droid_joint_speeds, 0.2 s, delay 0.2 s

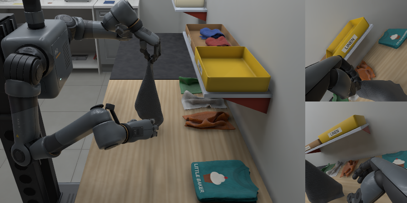R joints -9 12 21 133 72 -83 26, 453 -220 183, -2 87 -50, 100 2 0, 36, tips 17 20 124, 26 72 125, 6 73 125, -15 73 121. L joints 68 41 -45 130 53 -113 69, 484 21 340, 2 14 -99, -98 19 1, 0, tips 16 -44 122, 24 -56 124, 6 -53 123, -13 -50 121. Torso joints 680. Base. Camera 477 -1061 782, 1 86 -51, 100 -1 0

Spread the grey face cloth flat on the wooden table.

[0.02, -0.01, -0.01, -0.03, 0.08, -0.02, -0.06, 0.63, 0.000, 0.000, 0.000, 0.000, 0.000, 0.000, 0.000, 0.000, 0.000, 0.000, 0.000, 0.000, 0.04, 0.37, 0.00, 0.15, 0.33, 0.56, -0.45, 1.00, 0.000, 0.000, 0.000, 0.000, 0.000, 0.000, 0.000, 0.000, 0.000, 0.000, 0.000, 0.000, 0.004, 0.000, 0.000, 0.00]
